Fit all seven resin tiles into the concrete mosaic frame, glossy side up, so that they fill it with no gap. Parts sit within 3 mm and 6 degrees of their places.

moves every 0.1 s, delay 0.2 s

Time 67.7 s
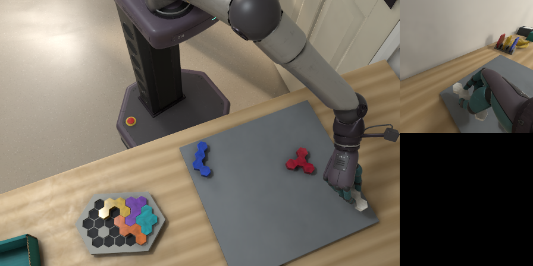C565 R597741315545582466440499420012t515527624i516563625m507545563r490542557l478541552e524643379

R442475492501521500500
R439480491501522500500
R438486491500523500500
R439489491500523500500
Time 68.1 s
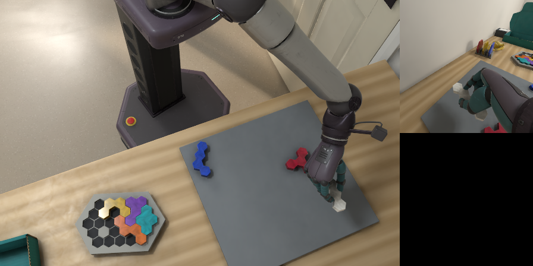C565 R578731312536583457423500436013t515527624i516563625m507545563r490543556l478542551e516634380

R439493491500523500500
R439494491500523501500
R438496491501523501500
R439497491501523500500
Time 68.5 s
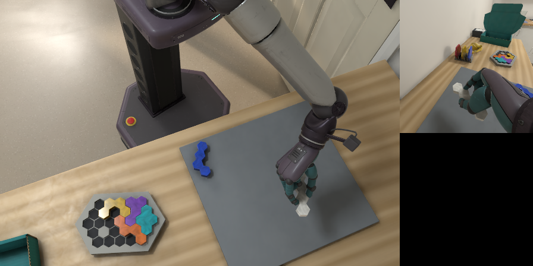C565 R556728309523583448408500460013t515527624i516563625m507545563r490543556l478542551e510630380

R439498491500522500500
R440500491500522500500
R439501490500522501500
R440502490501523500500
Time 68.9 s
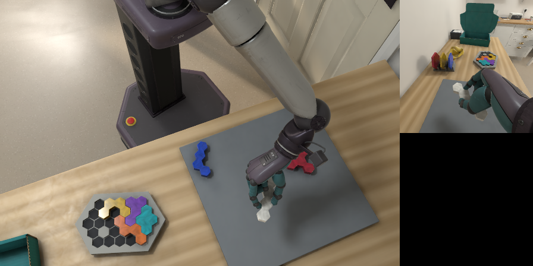C565 R534727305508583444401500486013t515527624i516563625m507545563r490543556l478542551e504628378

R440504490501523500500
R440504490500522500500
R439505490500522500500
R439505490500522500500
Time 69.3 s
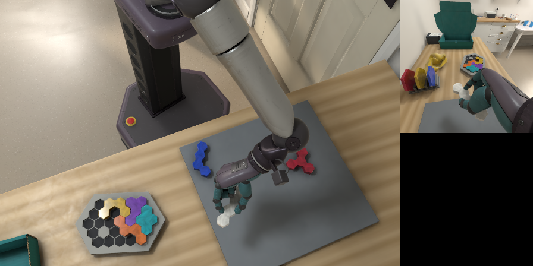C565 R512729301492583445401500514013t515527624i516563625m507545563r490543556l478542551e497630375

R439507490500523500500
R440508490500522500500
R440509490500522500500
R440510490500522500500
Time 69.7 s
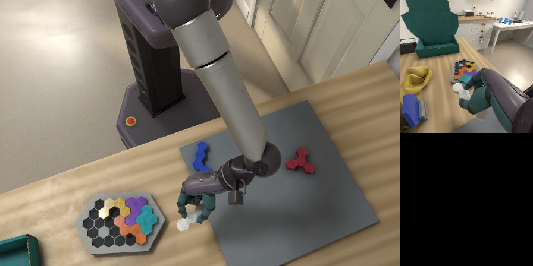C565 R491731298478583449408500540013t515527624i516563625m507545563r490543556l478542551e491634371

R440511489500523500500
R439513489500523500500
R440515489500522500500
R441517490500521500500
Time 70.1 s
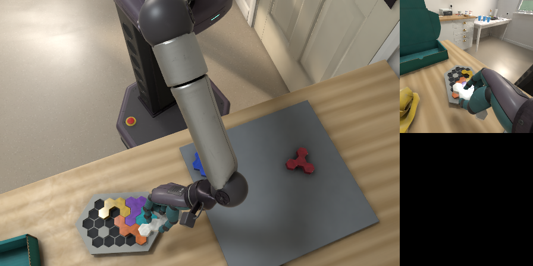C565 R469735294465583457423500564013t515527624i516563625m507545563r490543556l478542551e483642366

R444518491500520500500
R450520492500518500500
R463520494500514500500t503518495
R476519496500509501500
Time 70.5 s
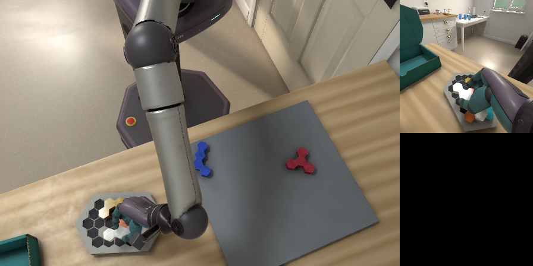C565 R448742291455584468441500581013t515527624i516563625m507545563r490543556l478542551e476656360

R488512499
hold
R499500502499500500500
hold
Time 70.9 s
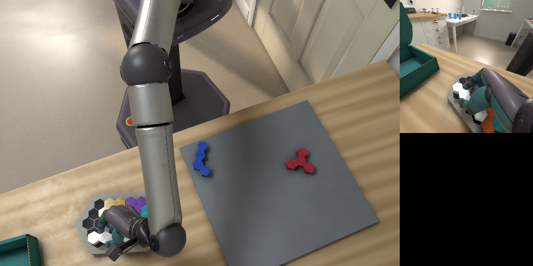C565 R442747290452583472448499585013t516526624i516563625m507545563r490543556l478542551e474664358

hold
R501499501
R501500500
R502501498501499499500
R502502498501498499500
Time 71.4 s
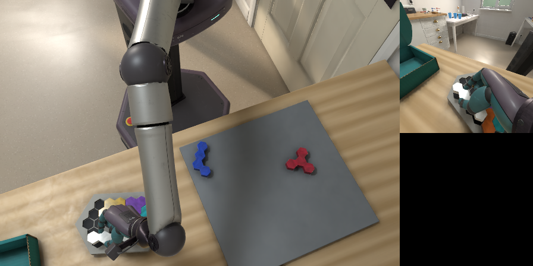C565 R442747290453583471448500585013t516526624i516563625m507545563r490543556l478542551e474664358

R502502497
R501503499
R500505500
R500506501
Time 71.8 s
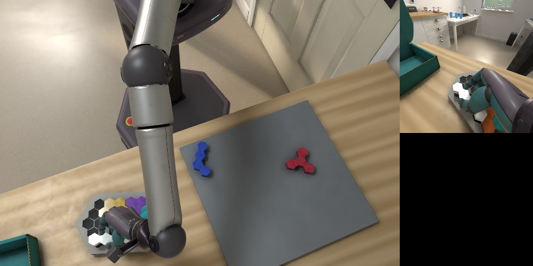C565 R442748288454584471447499585013t516526624i516563625m507545563r490543556l478542551e474666358

R500506501
R501505502500499500500
R501505502500498500500
R501505502
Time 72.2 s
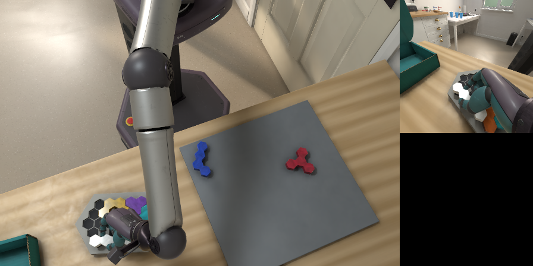C565 R443751288454584471446499584013t516526624i516563625m507545563r490543556l478542551e474668358

R500504502
R500503502
R500502502
R500502501
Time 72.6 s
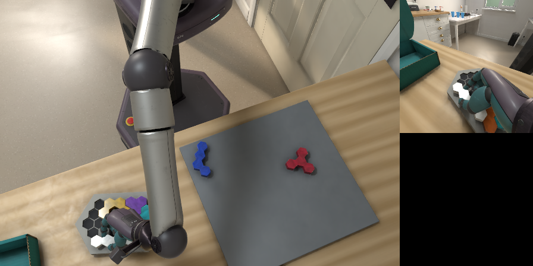C565 R443753288454584471445499584013t516526624i516563625m507545563r490543556l478542551e474668358

R500501501
hold
hold
Rt501514497i502487496
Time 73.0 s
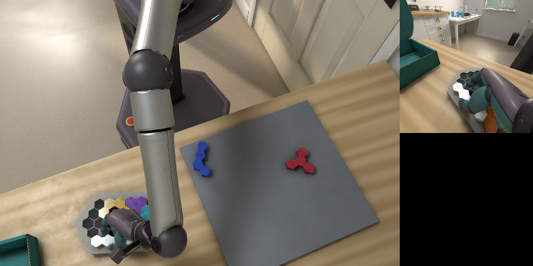C565 R443754289454584471445499584013t516527624i516563625m507545563r490543556l478542551e474669357

Rt500505499i500495499
Rt500499500i500501500
Rt500497500i500503500
Rt500495500i500504500
Rt500494500i500507500m500498504r500498503l500498503
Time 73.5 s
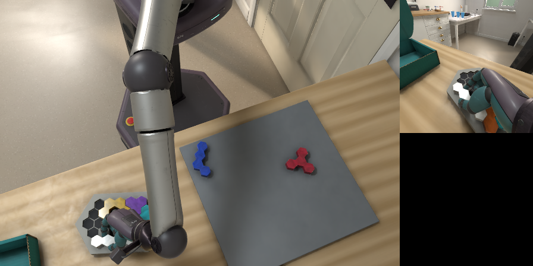C565 R443753288454584471445499584016t516525624i515566626m507545563r490543556l478542551e474669357

Rt500498500i500505500m500498507r500499503l500499503
Rm500499508r500498507l501498506
R500497501m500500506r500499503l501499503
R500489502t499501500m500500505r500500502l501498504
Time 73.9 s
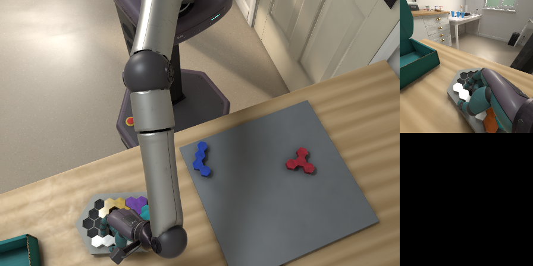C565 R443753288454584471445499584021t516521624i515572626m507543569r490542560l478541554e474669357

R501478502t499497500i499503500r500500502
R505470504500498500500l501499502
R512468506500494500500i500502500r500500502l500500502
R523470511500488500500r500500502
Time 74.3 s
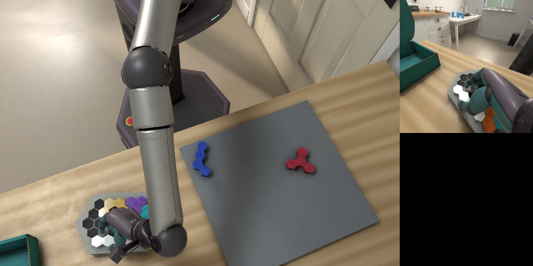C565 R443748289454584470445499583024t515520624i515574626m507543574r490541563l479539558e474664358

R534473516500482500500
R541477520500479500500
R543482521500478500500r500499501
R542487520500478500500
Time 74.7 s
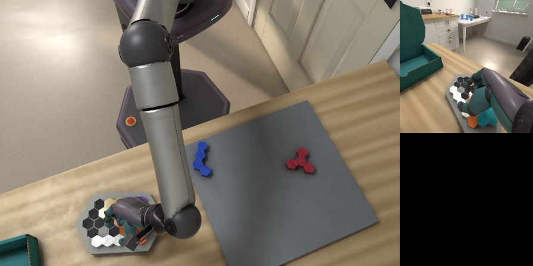C565 R454738293461584462430499571025t515519624i515574626m507543574r490541565l478539559e476647364

R542490519500477500500
R542493519500477499500
R542494520500477499500
R542495520500478500500
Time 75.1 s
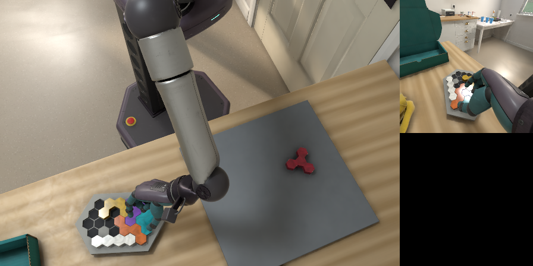C565 R469734299473584453413499549025t515519624i515574626m507543574r490540566l478539559e480634370

R541495519500478500500
R542497519500477500500
R541498519500477500500
R541499519500477500500
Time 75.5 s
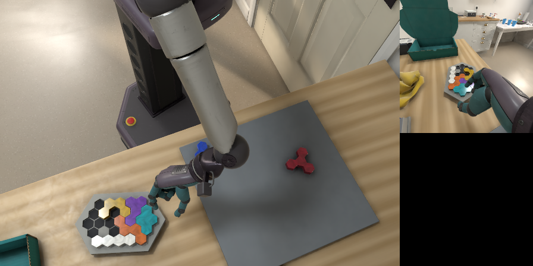C565 R484733305487584447403499523025t515519624i515574626m507543574r490540566l478539559e485626376

R541499518500477500500
R541499518501477500500
R542499518500477500500
R541500518500478500500
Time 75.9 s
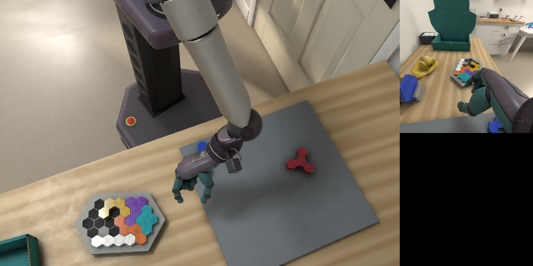C565 R500733311502584446400499495025t515519624i515574626m507543574r490540566l478539559e489622380

R541501518500478499500
R541502517500478499500
R541502517500477500500
R542502517500477500500
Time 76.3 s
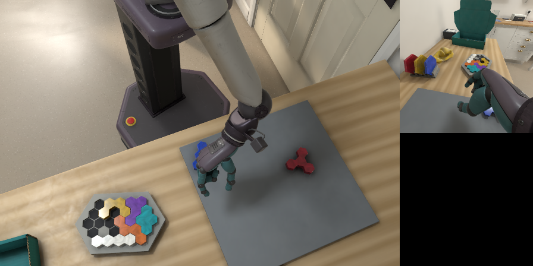C565 R515733317517584448405500468025t515519624i515574626m507543574r490540566l478539559e492619383

R542503517500477500500
R541504517500477500500
R541504517500477500500
R541505517501477499500
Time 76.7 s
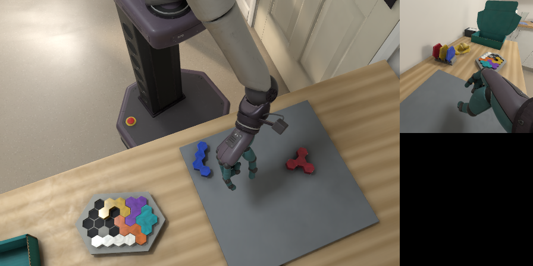C565 R531734323530584455418499443025t515519624i515574626m507543574r490540566l478539559e496618385

R541505517500477499500
R541506516500477500500
R541507516500477500500
R542508516500477500500
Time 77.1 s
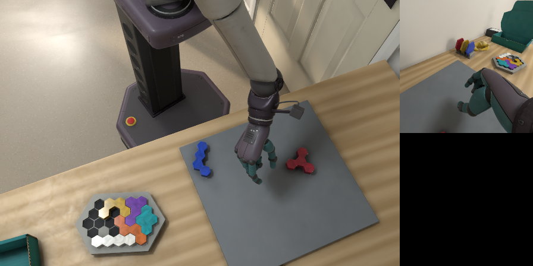C565 R546737329541584466437500423025t515519624i515574626m507543574r490540566l478539559e499619385

R541509516500477499500
R539511515500479499500
R536512514500481499500
R528514511500485500500
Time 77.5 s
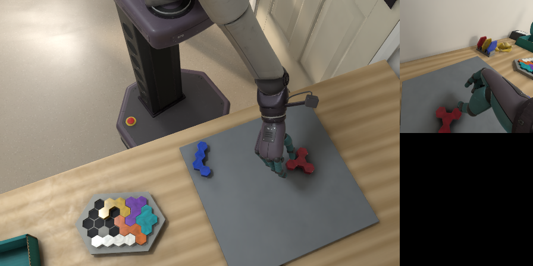C565 R561740335549584478460500408025t515519624i515574626m507543574r490540566l478539559e502622383

R520513508500489500500e503515488
R510509505500493500500e501511491
R504504502
hold
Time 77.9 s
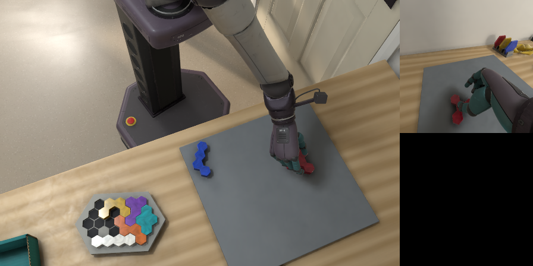C565 R570745338552584486475500403025t515519624i515574626m507543574r490540566l478539559e504627379

hold
hold
R509509498
R518518497500501499500
R518523498
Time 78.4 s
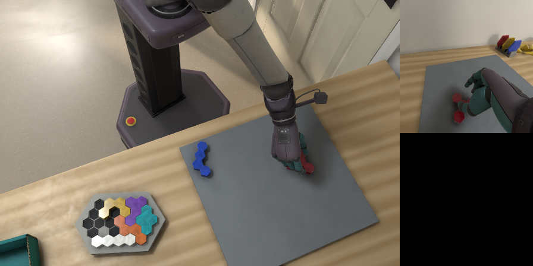C565 R571746338552584487476500403025t515519624i515574626m507543574r490540566l478539559e504628379

R510521499
R502516500
R499512501
hold
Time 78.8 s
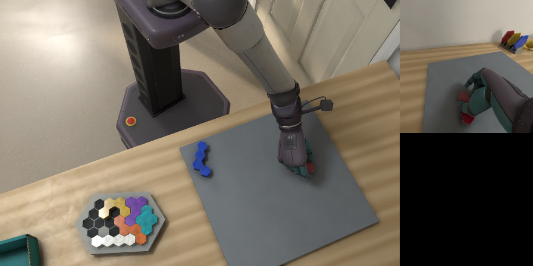C565 R576753337552584487475500403025t515519624i515574626m507543574r490540566l478539559e509636375

hold
hold
Rt500505500i500494500
hold
Rt500505500i500493500
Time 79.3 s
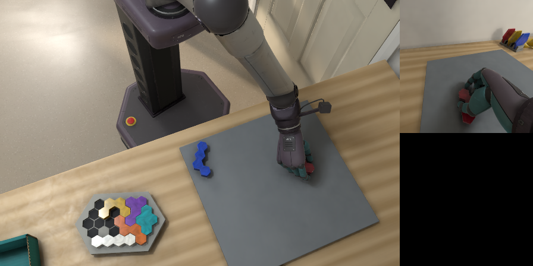C565 R576755338553584486475500403025t515519624i515574626m507543574r490540566l478539559e510637374

Rt500504500i500493500
Rt500504500i500493500
Rt500504500i500493500
Rt500502500i500495499
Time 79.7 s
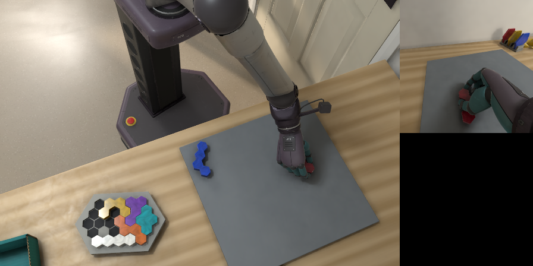C565 R576755338553584486475500403015t515525624i515566626m507543574r490540566l478539559e510637374

Rt501509498i502490497m500500499r500500499l501501499
R499500500t501516496i502484494m500500497r500500497l501500497
Rt502518495i503483494
Rt502519495i503482494m500500497r500500497l501500497
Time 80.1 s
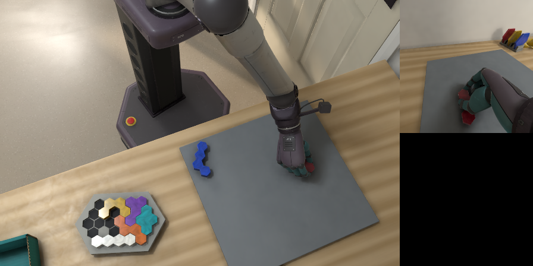C565 R576755338553584487475500403013t515525625i516563626m507543573r490540565l479539559e510637374

Rm500500497r500500497l501501497
Rt501519495m500500497
Rm500500497r500500497l500500498
Rm500500497r500501497l500500498
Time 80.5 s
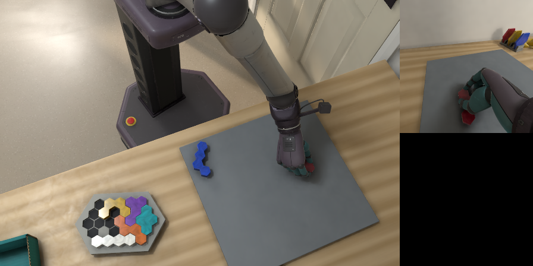C565 R576755337553584487475500403012t515526624i516563626m507544568r490540561l479540554e510637374

hold
R499498501m500500497r500501498l500501498
R499491501
R499483501
R497473500500501500500m500501498r499501499l500501499
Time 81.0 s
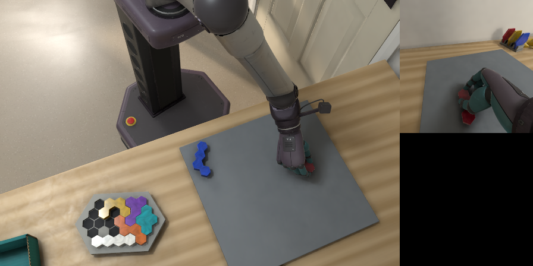C565 R576755338553584487475500403012t515526624i516563626m507544565r490541558l479540552e509637374

R492466499500503500500
R481459496500509500500
R468456494500515500500t502519495r500501499e483463525
R458460491500520500500e482467524
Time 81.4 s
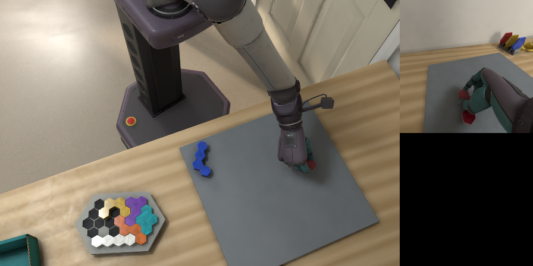C565 R574746337552584485473500404013t515526624i516563626m507545563r490542557l478541551e507627380

R453468490500522500500
R451477489500523501500
R450483489500524501500
R450487489500524501500
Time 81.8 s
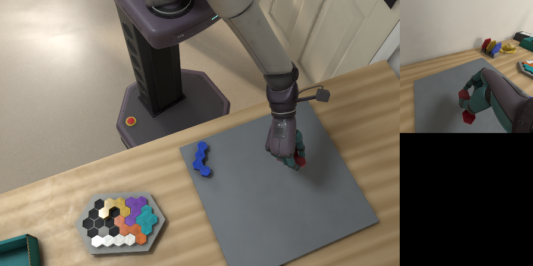C565 R560733334548584473451500413013t515526624i516563626m507545563r490542556l478541551e500617388

R450490489501524500500
R451493489501524500500
R451494489500524500500
R451496489500524501500
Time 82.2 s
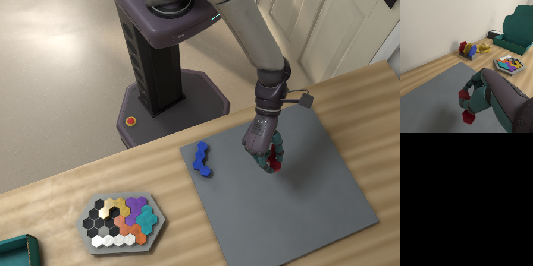C565 R542728329538584461428500430013t515526624i516563626m507545563r490542556l478541551e497613391

R451497489500523501500
R451498488500523500500
R452500488500524500500t503519495r500501500
R452501488500524500500e490505491
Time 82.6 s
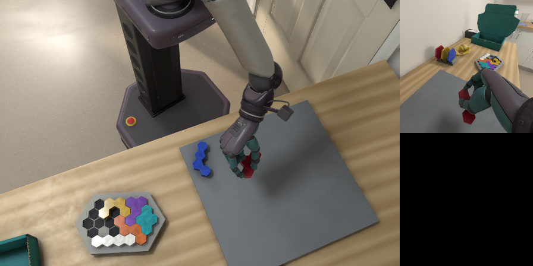C565 R525727325525584452411500454013t515526624i516563626m507545563r490542556l478541551e494612391

R452502489500524500500e489507489
R452502489500523500500
R452502488500523500500
R452504488500524500500
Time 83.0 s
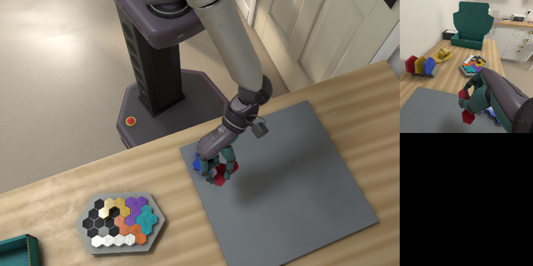C565 R507728320510584447402500481013t515526625i516563626m507545563r490543556l478541551e490614388

R452505488501524500500
R451505488500524500500
R452506488500523500500
R451507488500523500500
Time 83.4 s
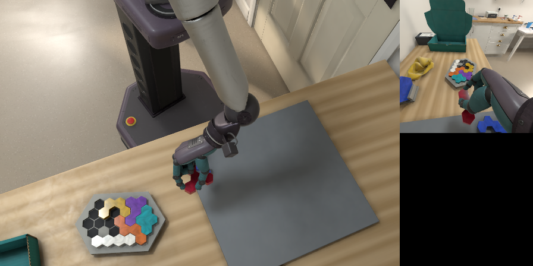C565 R490729316495585447400500510013t515526625i516563626m507545563r490543556l478541551e487618384

R452508487500523500500
R452509487500524500500
R452509487500524500500
R452511487500523500500
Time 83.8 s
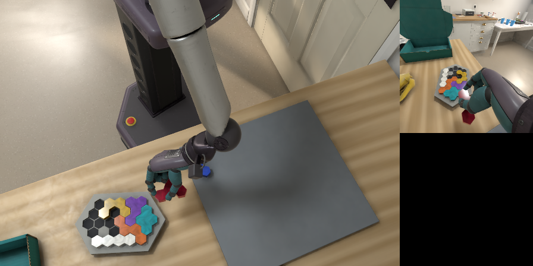C565 R472732311480585450407500538013t515526625i516563626m507545563r490543556l478541551e482624378

R452512487500523500500
R452514487500523500500
R452515487500523500500
R454517488500522500500
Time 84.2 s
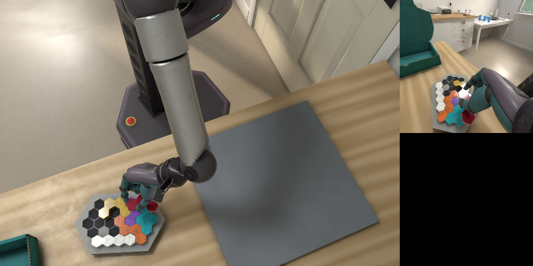C565 R455736307467585458422500563013t515526625i516563626m507545563r490543556l478541551e476633371

R459519489500520500500
R468520492500515500500
R478519495499510500500
R488513498499505500500
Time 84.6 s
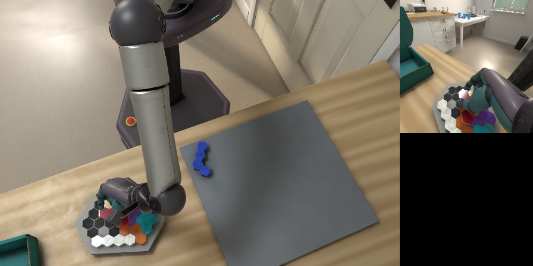C565 R439743303457585469441500581013t515526625i516563626m507545563r490543556l478541551e470646364

hold
hold
R501499502500500500500
hold
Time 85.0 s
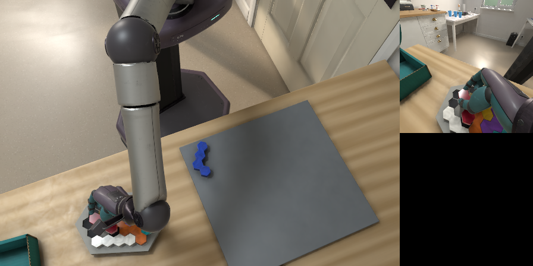C565 R434747302455585471447501585013t515526625i516563626m507545563r490543556l478541551e469650363

R501499501
R500500500
R500501499
R501502499501500499500
R501502498
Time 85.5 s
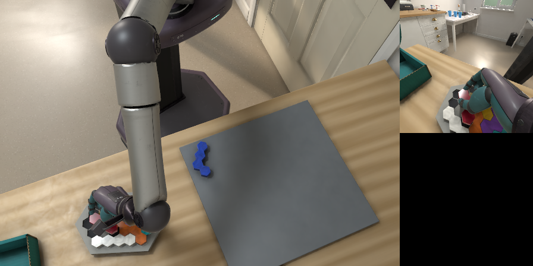C565 R435748301455585472447500585013t515526625i516563626m507545563r490543556l478541551e469651362

R501503499
R500504500
R500505501
R500506502
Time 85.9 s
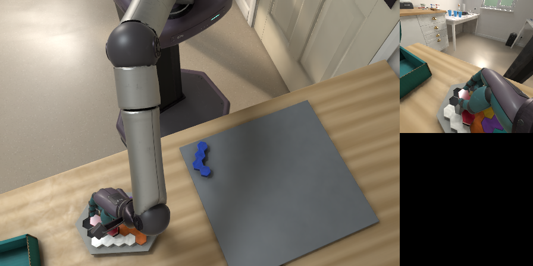C565 R435749301456585472447500585013t515526625i516563626m507545563r490543556l478541551e469653362

R501506502
R501505503
R501505502
R501505502
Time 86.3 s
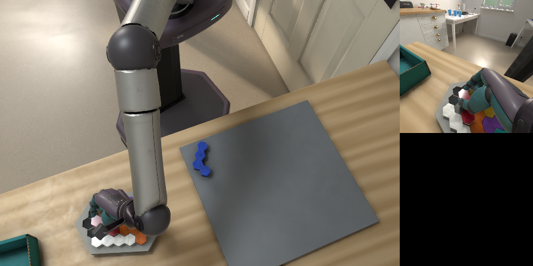C565 R435751301456585472447500585013t516526625i516563626m507545563r490543556l478541551e469654361

R500505501
R500503501
hold
R500500501
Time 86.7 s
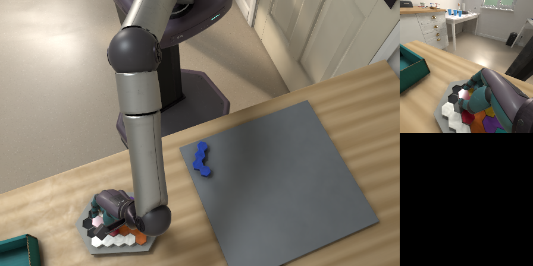C565 R435753301456585472447500585013t516526625i516563626m507545563r490543556l478541551e469656361

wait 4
R501500502
R502500502
hold
hold
hold
